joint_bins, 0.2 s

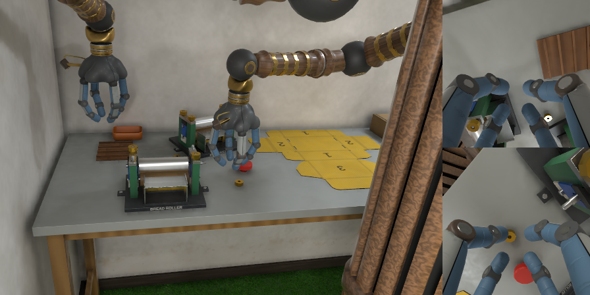R joints -1 61 -93 101 61 -93 109, 430 222 96, 1 0 -100, 99 -13 1, 39, tips 0 -29 178, 30 0 179, 0 29 179, -29 1 179. L joints 73 95 -110 96 93 -69 -138, 631 558 190, 1 0 -100, 94 35 1, 34, tips 0 26 178, 27 0 179, 0 -27 178, -26 0 179. Torso joints 417. Base. Camera -489 649 594, 84 -35 -41, -36 -93 6

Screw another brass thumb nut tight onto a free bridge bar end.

137 126 113 128 123 140 89 51 128 128 128 128 128 128 128 128 128 128 128 128 128 128 128 128 128 128 128 44 128 128 128 128 128 128 128 128 128 128 128 128 128 128 128 128
